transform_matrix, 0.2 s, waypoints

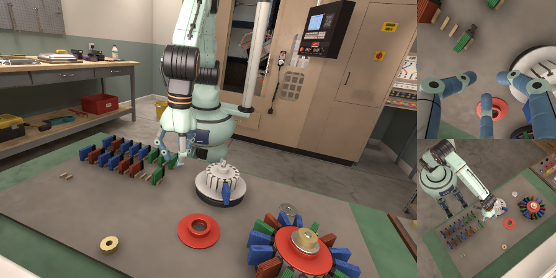R 510 126 918, -2 -1 -100, -19 98 0, 33, tips 0 -25 147, 21 12 146, -21 12 147. Base. Camera 971 350 1208, -88 -26 -40, -33 94 11
matrix: -0.981 -0.193 -0.020 0.510 -0.193 0.981 -0.006 0.126 0.021 -0.002 -1.000 0.918; gripper: 0.033; thumb: 0.000 -0.025 0.147; index: 0.021 0.012 0.146; middle: -0.021 0.012 0.147
base: 0.000 0.000 0.000

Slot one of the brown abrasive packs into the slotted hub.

matrix: -0.993 -0.117 -0.014 0.506 -0.117 0.993 -0.010 0.069 0.015 -0.008 -1.000 0.908
